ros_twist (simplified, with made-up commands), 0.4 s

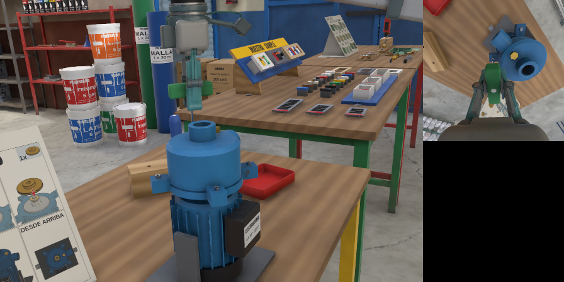R 873 111 304, 0 3 -100, -71 71 2, 20. Base. Camera 490 680 451, 50 -81 -31, -86 -51 -5

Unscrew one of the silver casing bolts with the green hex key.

twist: {linear: {x: 0.006, y: -0.002, z: 0.000}, angular: {x: -0.01, y: 0.00, z: 2.20}}
gripper: {position: 0.011}
cmd_vel: {linear: {x: 0.000, y: 0.000}, angular: {z: 0.000}}
